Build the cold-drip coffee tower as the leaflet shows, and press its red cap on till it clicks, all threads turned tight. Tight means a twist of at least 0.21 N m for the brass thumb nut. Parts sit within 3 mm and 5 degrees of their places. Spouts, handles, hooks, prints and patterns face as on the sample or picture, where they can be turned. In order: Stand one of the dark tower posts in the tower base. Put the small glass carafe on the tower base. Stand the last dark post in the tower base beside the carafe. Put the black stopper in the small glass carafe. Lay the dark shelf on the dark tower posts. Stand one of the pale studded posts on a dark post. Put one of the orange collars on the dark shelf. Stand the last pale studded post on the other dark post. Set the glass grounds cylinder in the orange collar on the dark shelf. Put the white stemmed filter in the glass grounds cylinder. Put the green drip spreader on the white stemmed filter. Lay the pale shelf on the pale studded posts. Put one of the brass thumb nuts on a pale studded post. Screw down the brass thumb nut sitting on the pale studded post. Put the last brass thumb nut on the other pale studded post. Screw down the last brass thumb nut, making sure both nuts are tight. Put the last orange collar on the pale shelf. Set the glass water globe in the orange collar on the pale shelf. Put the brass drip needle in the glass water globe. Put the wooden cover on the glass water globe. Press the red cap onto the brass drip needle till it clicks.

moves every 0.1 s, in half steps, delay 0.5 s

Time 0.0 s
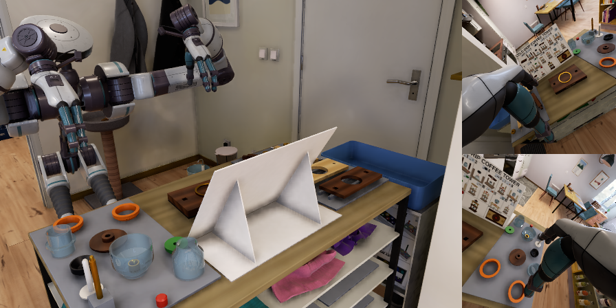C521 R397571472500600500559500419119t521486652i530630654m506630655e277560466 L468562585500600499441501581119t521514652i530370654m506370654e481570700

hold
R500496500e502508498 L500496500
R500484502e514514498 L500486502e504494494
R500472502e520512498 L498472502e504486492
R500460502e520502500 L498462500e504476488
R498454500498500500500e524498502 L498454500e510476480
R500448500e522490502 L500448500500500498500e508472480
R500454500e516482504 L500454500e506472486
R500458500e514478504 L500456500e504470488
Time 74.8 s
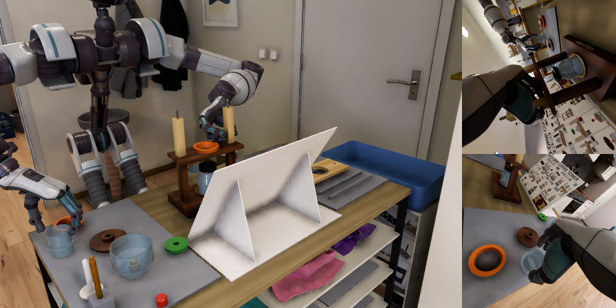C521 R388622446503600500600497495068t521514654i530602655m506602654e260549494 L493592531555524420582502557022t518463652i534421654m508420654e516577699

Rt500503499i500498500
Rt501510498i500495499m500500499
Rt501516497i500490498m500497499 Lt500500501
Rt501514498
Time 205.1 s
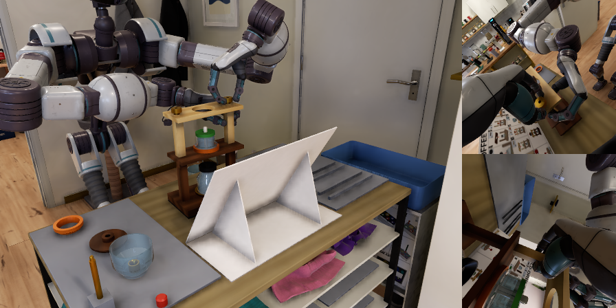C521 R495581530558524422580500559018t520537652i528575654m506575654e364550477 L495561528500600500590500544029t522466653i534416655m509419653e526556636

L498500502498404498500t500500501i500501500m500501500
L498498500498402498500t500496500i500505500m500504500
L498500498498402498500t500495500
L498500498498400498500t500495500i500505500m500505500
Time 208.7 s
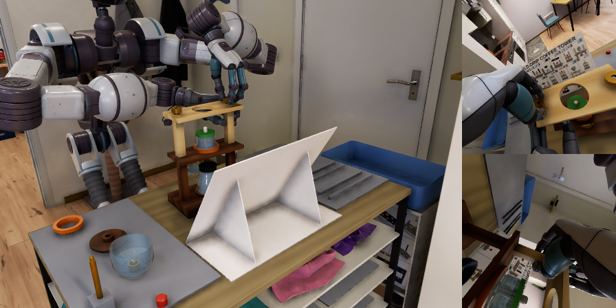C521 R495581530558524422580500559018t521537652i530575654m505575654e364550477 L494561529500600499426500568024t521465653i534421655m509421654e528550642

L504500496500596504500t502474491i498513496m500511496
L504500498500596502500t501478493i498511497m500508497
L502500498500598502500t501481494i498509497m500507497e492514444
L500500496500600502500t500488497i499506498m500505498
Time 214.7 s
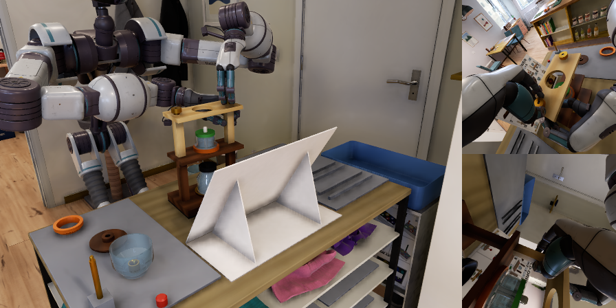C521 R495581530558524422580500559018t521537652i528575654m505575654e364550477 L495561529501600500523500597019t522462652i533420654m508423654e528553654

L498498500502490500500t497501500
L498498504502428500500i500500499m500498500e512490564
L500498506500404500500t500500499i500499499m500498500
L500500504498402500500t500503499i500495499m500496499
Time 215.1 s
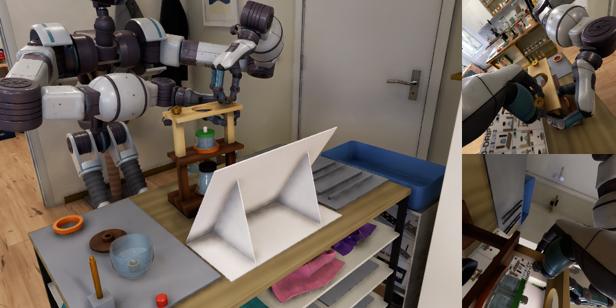C521 R495581531558524422581500559018t521537652i528575654m505575654e364551477 L495561529501600499575500566020t524462653i534420654m508423654e527555645

L498502500498402500500i500495500m500496500
L496502498498404500500t500503500m500497500
L496500498498406498500t500502501i500500501m501498501e500504508
L498500500498404498500t500500501i500500501m501501501
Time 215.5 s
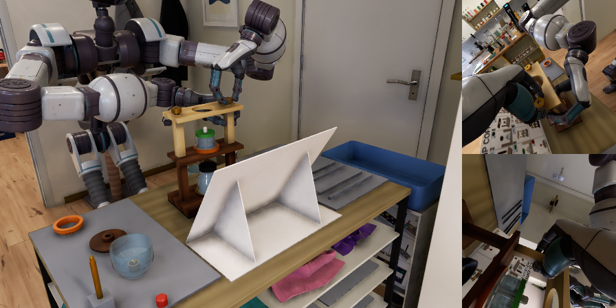C521 R495581530558524422580500559018t521537652i528575654m505575654e364550477 L495561529501600500571499570024t522464653i534418654m508421654e528554647

L498500500498402498500t500497501i500504501m501503501
L498500498498400498500t500495500i500505500m500505500
L496500498500400498500t500495500i500506500m500504500
L498500498500424498500t500499500i500502500m500501500e494478436
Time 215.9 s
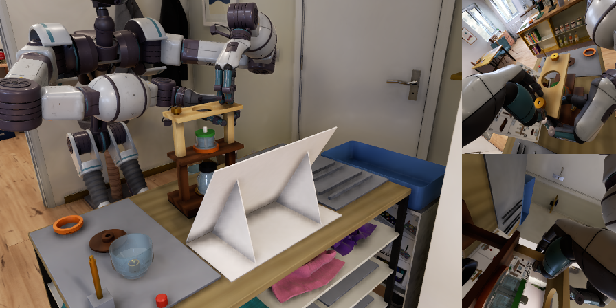C521 R495581530558524422580500559018t521537652i528575654m505575654e364550476 L495561529500600501509499600032t522467652i534413654m508417654e529552655

L500498498500496498500t501490497i499505498m500504498e500480496
L500500500502564498500t502478493i499510496m499510495e508494556
L502500504502594500500t503472490i498512496m499513494
L504498502500600500500t501472490i498514496m499513495
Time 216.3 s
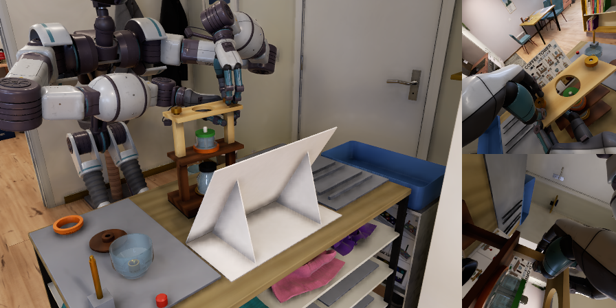C521 R495581530557524422581500559018t521537652i528575654m505575654e364550477 L495561529499600499442500582026t521465653i534418655m509420655e528551645

L502498498498600502500t498469488i498516495m500513494
L500498496498598502500t495470488m500511495
L500498496500596502500t493472489m500507496
R500500500500500500500 L500500500500488500500t490476491i498515495m501504498
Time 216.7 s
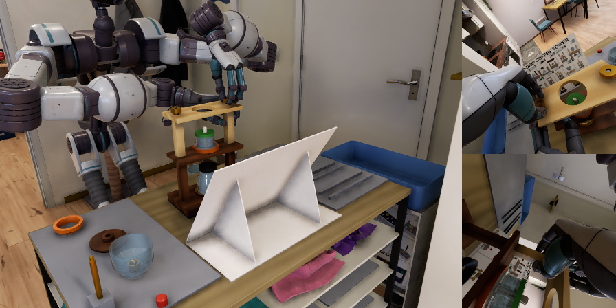C521 R495581530558524422581500559018t521537652i528575654m505575654e364550477 L495561529501600501449500586020t525462653i534420654m508423653e529549651

Li498514496m501502499
hold
L496500500i497517495m500505497
hold
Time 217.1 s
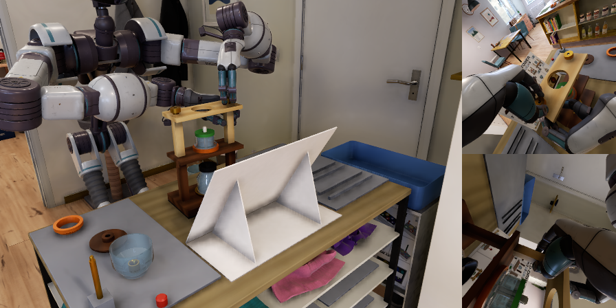C521 R495581530557524422581500559018t521537652i528575654m505575654e364550477 L496561529502600500516500599017t530460652i534418654m508428652e529553655

Lt498476491m500507497
R500502500 L500500498500510500500t499472489i497519494m501509497
R500504500502498500500 L498500500500520500500t499471488i497520493m501509496
L498500498500524500500t499469488i497522493m500511496
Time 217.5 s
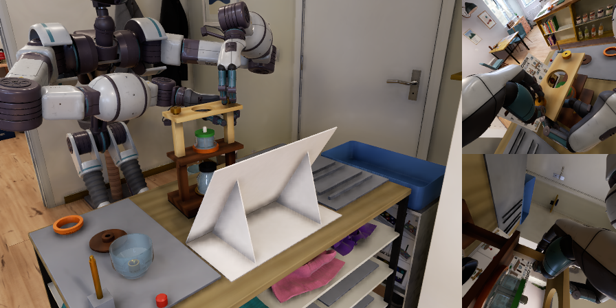C521 R495581530557524422581500559018t521537652i528575654m505575654e364550477 L495561530501600500502500600017t522460652i534418654m508426653e529552656

L498500498502524500500m500510496
L498500498502518500500
Lt497471489i497521494m501507497
Lt496473490i497520494m501506498
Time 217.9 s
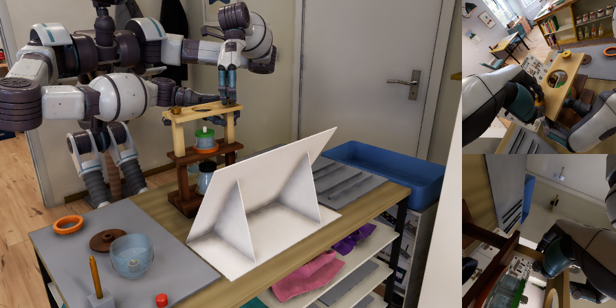C521 R495581530557524422581500559018t521537652i528575654m505575654e364550476 L496561529501600500506500600017t522460652i534418654m508426653e529553656

Lt498475491i497517495m500504498
Lt503480493i497515496m500502499
L498500498500502500500t508485496i497513496m500501500
Lt509490498i497511497m500498501
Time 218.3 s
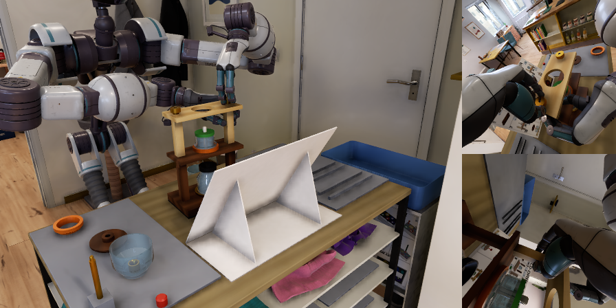C521 R495581530558524422580500559018t520537652i528575654m505575654e364550476 L496561529502600500519500598016t523460652i535418654m508428652e529553655

L496500498500508500500t509492499i498510498m500497501
L496500500502514500500t509493499
L498502500502518500500t509494499i498509498m501497501
L498502498500516500500t509495499m500501499
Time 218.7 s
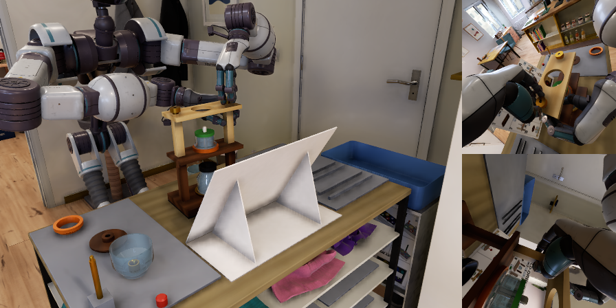C521 R495581531558524422580500559018t520537652i528575654m505575654e363550476 L496561529502600500519500598011t513456651i535419655m509429652e529553655

Lt508495499i498508497m500501499
Li499510497
L498502500t508489497i498511496m500502499
Lt509483495i498514496m500505498
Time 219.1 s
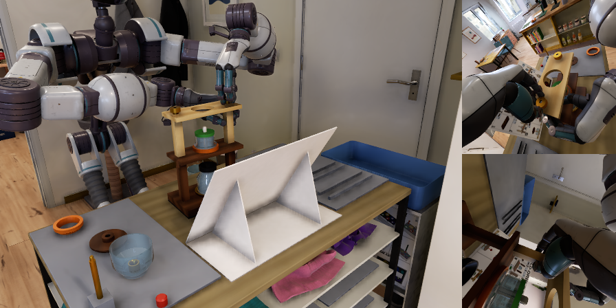C521 R495581531558524422580500560018t520537652i528575654m505575654e363550476 L496561529502600500526500597015t515458652i534419655m509427653e528554654

L500500498t509480494i498515495m499506498
Li498516495
Lt509480494i497517495
R502504496 L498500500t510480494i497518495
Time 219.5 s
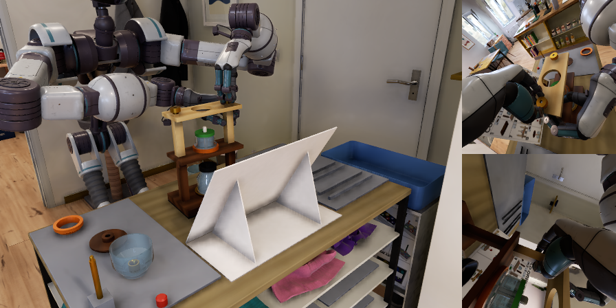C521 R495581531558524422580500560018t520537652i528575654m505575654e364550476 L496561529502600499531500595016t517460652i534419655m509427652e528554654

Lt508484496i498514496
L496502500500492500500t503494499i500506499m501500500
L496502500502484500500t500501500i500500499m500499500
L496502500502488500500
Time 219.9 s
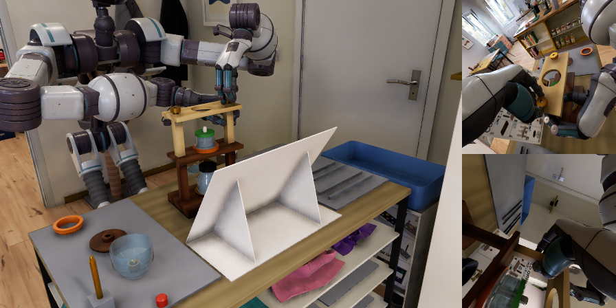C521 R495581531558524422580500560018t520537652i528575654m505575654e364550476 L496561529502600499531500595012t517458652i533419655m508432651e528554654

L496502500500494500500t501501500i500499500m500499500
L496502498500484502500t502501500i500499500m500498500
L496502496500468504500t502502500i500497500m500496500
L496502496500454502500t503507500i500495500m500489502
L494500498500444500500t506501501i500502500m501492504
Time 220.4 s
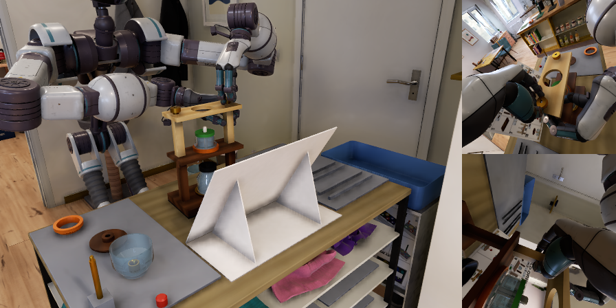C521 R495581531558524422580500560018t520537652i528575654m505575654e363550476 L496561529502600500524499597015t515460652i534418655m508432651e528554654

L496500500500438500500t505501501i500505500m501493504
L498500500500438498500t503500501m501496502
L500500498500438498500i500505500e500484474
L500500498500440498500t501495499i499502499m500503499
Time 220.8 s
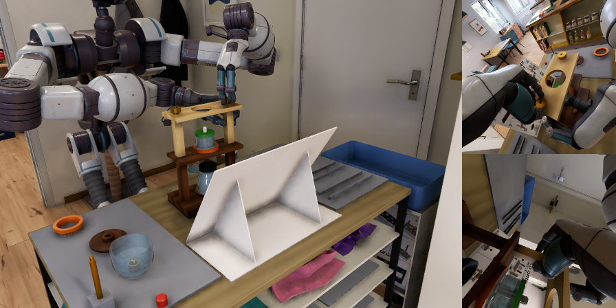C521 R495581531558524422580500560018t520537652i528575654m505575654e363550476 L496561529500600500509500600020t516463652i534416655m508429650e529553655

L500500498500460498500t502480495i498508498m499510497
L498500500500484498500t504468489i498513495m499516494
L500500500500496500500t505464486i498517494m499515493
Lt505469489i498516495m500513494
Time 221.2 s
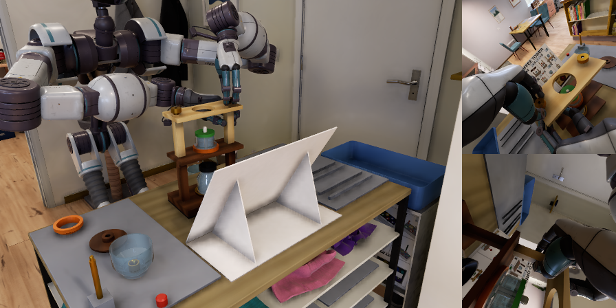C521 R495581530558525422580500560018t520537652i528575654m505575654e363550476 L495561529500600500461500592026t521466653i534420655m509419655e529551652

R500504500 L500500498500502500500t506466487i497518494m499515494
L500500498500512500500t506468488i497517494m499514494
L500500498500526500500t506470489i497516495m500512495
L500500498500534500500
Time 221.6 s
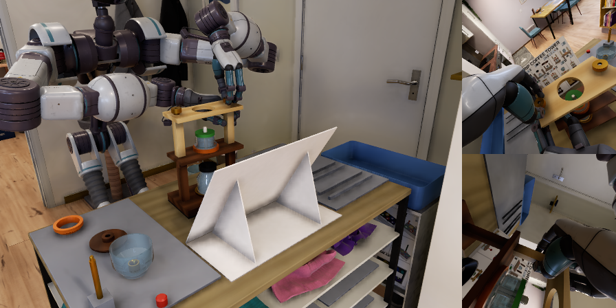C521 R495581530558525422580500560018t520537652i528575654m505575654e363550476 L495561529500600500446500584019t519462653i534421654m508424654e528550649

L500500498500536500500t504472490i497515495m500510495
L500500498500536500500t502473491m500509496
L498500496500536500500t500474491i498515495e502500516
L498500496500536502500t498475491m500507497
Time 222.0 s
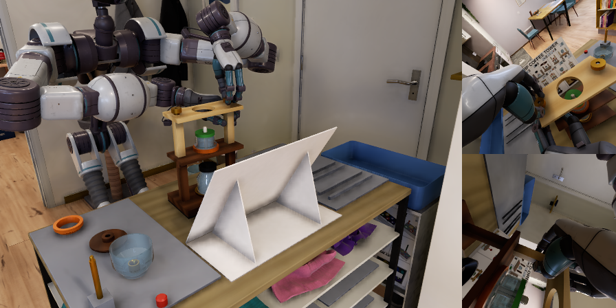C521 R495581530558525422580500560018t520537652i528575654m505575654e363550476 L495561529500600500453500588018t521462653i534421654m508425653e529550650

L498500498500536502500
L498500498500528502500t496475492i498514496m500505498
L498500498500520500500
R500500498500500500500 L500500498500498500500t494475492
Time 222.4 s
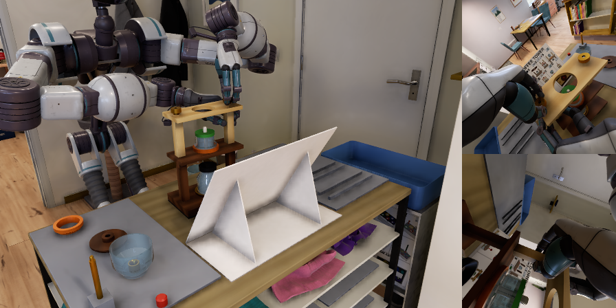C521 R495581530558525422580500560018t520537652i528575654m505575654e363550476 L496561529501600500474500596019t525462653i534420654m508426653e529551653

hold
hold
Lt494476491
hold
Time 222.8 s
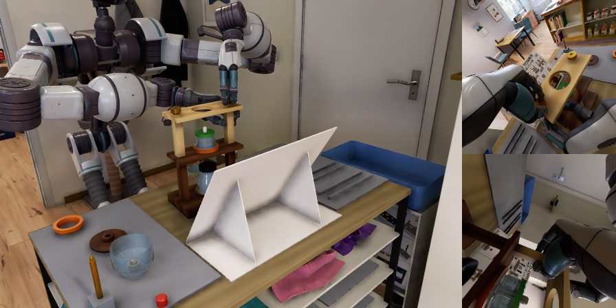C521 R495581530558525422580500559018t520537652i528575654m505575654e363550476 L496561529500600500494500600018t527462653i534420655m508427653e529552655

Lt493478492m500505498
R498502502 L498500500500504500500t492479493i498514496m500504498
R498504504 L498500500500508500500
L500500500500510500500t493480493
L500500498500510500500
Lt500482494i498513496m501502499
Lt501483495
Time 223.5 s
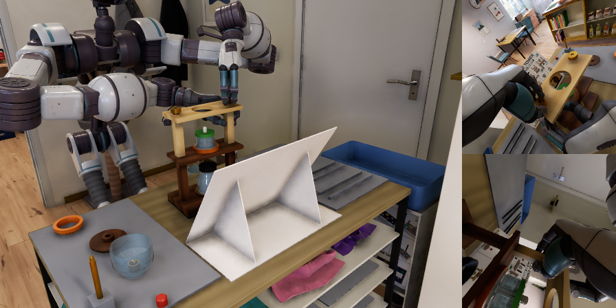C521 R495581530557524422581500559018t521537652i528575654m505575654e363550476 L496561529500600500491500600018t525462653i534419655m508427653e529552655

hold
Lm500501499
L500500500500500500500
hold
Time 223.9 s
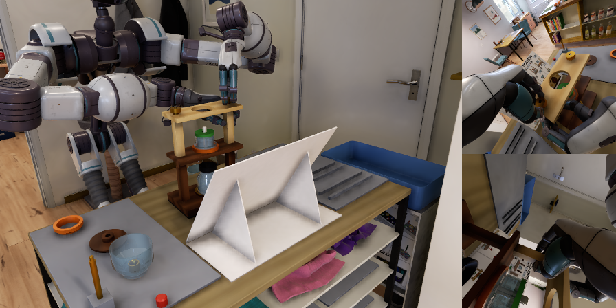C521 R495581530557524422581500559018t520537652i528575654m505575654e363551476 L496561529500600500497500600017t518461652i534420655m508428653e529552655

hold
hold
L500500500500500500500
hold
Lt502483495
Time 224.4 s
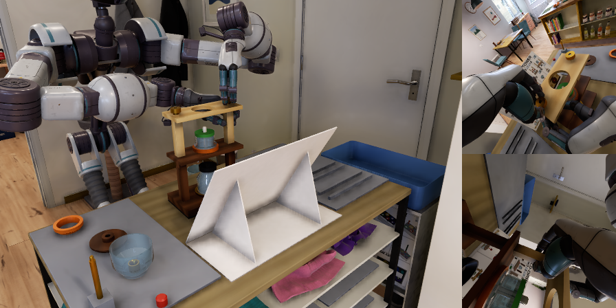C521 R495581530557524422581500559018t520537652i528575654m505575654e363551476 L496561529500600500496500600017t518461653i534420655m509427653e529552656

hold
Lt502484495i498512496m500501500
L500500498502498500500t501492498i499506498
L498500498502490500500t499500500i500500501m500500499
L498500498500490500500t500501500i500499500m500499500
L498500498500494500500
L498502500500488500500t501500499i500499499m500498500
L496500500498474500500t501500500i500498500m500498500
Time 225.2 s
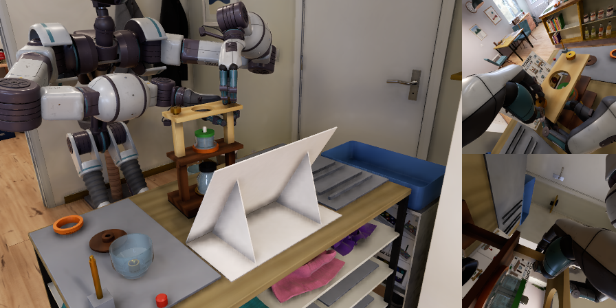C521 R495581530558524422580500559018t520537652i528575654m505575654e363551476 L496561529500600500496500600018t519461653i534419655m509427653e529552656

L494500500498458500500t501504500i500495500m500493500
L496500500500446500500t503503501i499499501m500493502
Rt506534487m501491497 L498500500500440498500t503500500i499505500m500496502
L498500498500438498500t502499500i499506500m500498501e498484458
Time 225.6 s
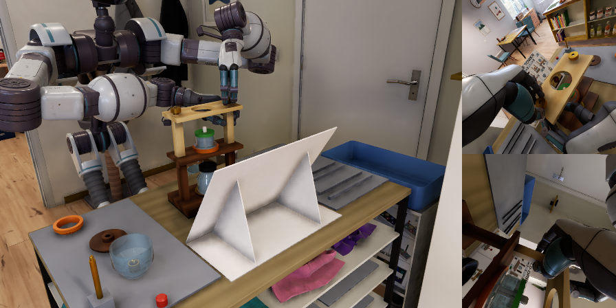C521 R495581530558524422580500559018t520537652i528575654m505575654e364551476 L496561529500600500490500600021t518464653i534418655m509426653e529552655

L498500498500438498500i500507499m500499500
L500500498502438498500t501491499i500503499m500504499e496478446
L500500500502454498500t503477494i499509497m500510496e498476462
L500498500500478498500t505466488i498514495m499516494
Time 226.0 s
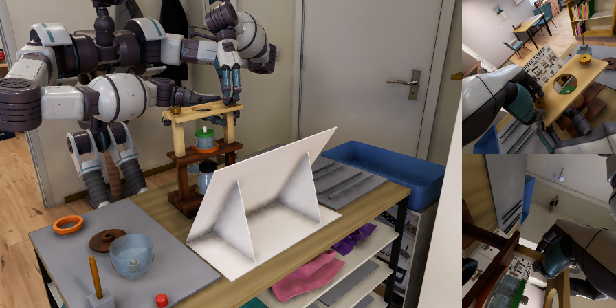C521 R495581531558524422580500559018t520537652i528575654m505575654e364551477 L495561529499600499458500591030t520467653i534416655m509419654e529551651

Lt506466487i497517494m499514494
L502498500500498500500t506466487i497519494m499515494
L502498500
Lt507467487
